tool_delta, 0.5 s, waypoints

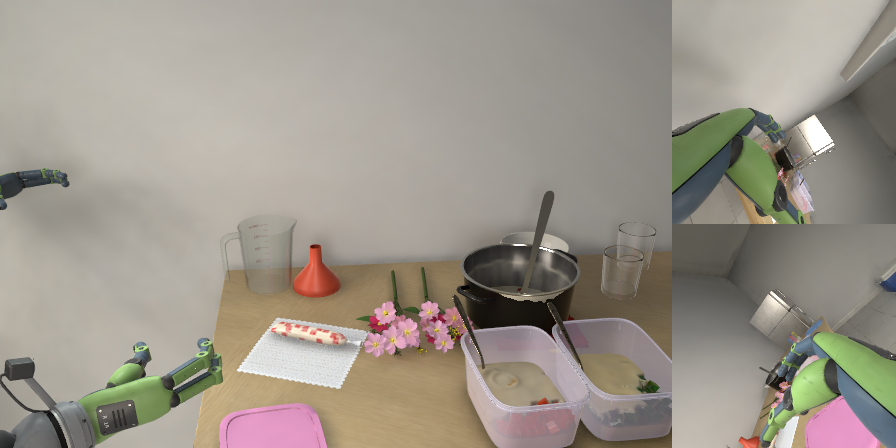R -213 506 790, 20 9 98, 98 -8 -19, 71, tips 15 -7 145, 23 78 144, 6 79 144. L -605 506 1369, 82 -7 -57, -57 7 -82, 118, tips 15 27 141, 23 -110 144, 6 -110 144. Camera 779, -1 39 92, 100 2 0

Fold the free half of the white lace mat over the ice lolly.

R479508595517467468469t500519502i500488500m500487500 L500500500
